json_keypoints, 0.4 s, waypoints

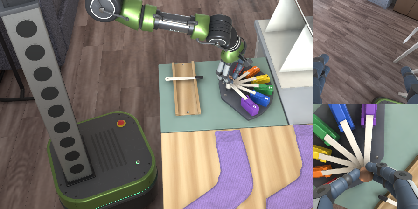R 478 -358 846, -3 -1 -100, -96 -28 3, 14, tips 0 -18 144, 12 8 144, -12 18 146. L 312 419 991, 69 13 -71, 18 -98 0, 126, tips 0 75 145, 12 -74 147, -12 -74 147. Base. Camera -58 -1256 1780, 20 67 -71, 93 -35 -7
{"right": {"points": [481.2, -355.8, 965.6, 494.7, -352.8, 845.1, 461.7, -362.4, 846.1], "thumb": [0.0, -18.3, 144.0], "index": [11.5, 8.2, 144.0], "middle": [-11.5, 18.0, 146.3]}, "left": {"points": [228.5, 403.4, 1076.5, 324.6, 346.8, 991.0, 298.6, 490.5, 991.4], "thumb": [0.0, 75.2, 145.4], "index": [11.5, -74.1, 146.5], "middle": [-11.5, -74.1, 146.5]}, "base": [0.0, 0.0, 0.000]}

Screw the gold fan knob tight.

{"right": {"points": [478.8, -351.6, 971.0, 493.1, -347.8, 850.4, 456.0, -358.2, 851.8], "thumb": [0.0, -21.3, 144.3], "index": [11.5, 11.4, 143.8], "middle": [-11.5, 20.7, 146.5]}, "left": {"points": [228.1, 404.3, 1076.3, 324.2, 347.5, 991.0, 298.2, 491.3, 991.1]}, "base": [-0.1, 0.0, 0.000]}
